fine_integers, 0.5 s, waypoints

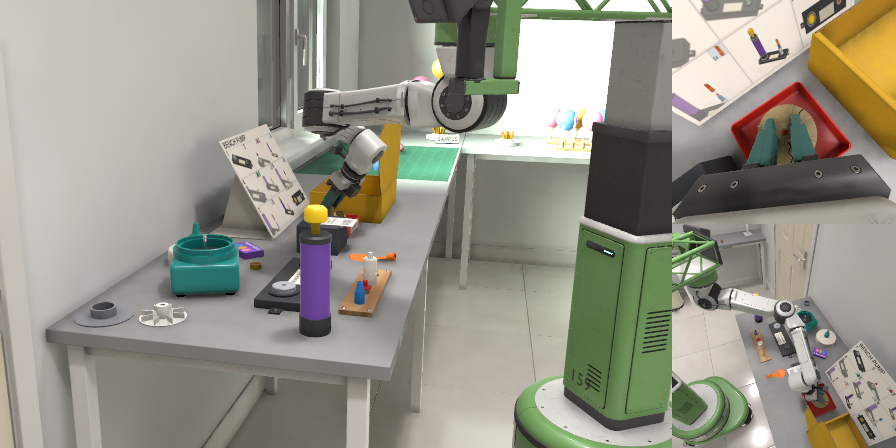R 382 -674 77, 32 -52 -79, -85 -53 0, 22. Base. Camera 989 1175 537, -31 -92 -26, -95 32 1
38214,-67397,7709,23632,-13156,8075,2209,0,0,0

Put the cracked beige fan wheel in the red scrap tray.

37732,-67208,3935,23636,-13139,8126,2,11,0,-3
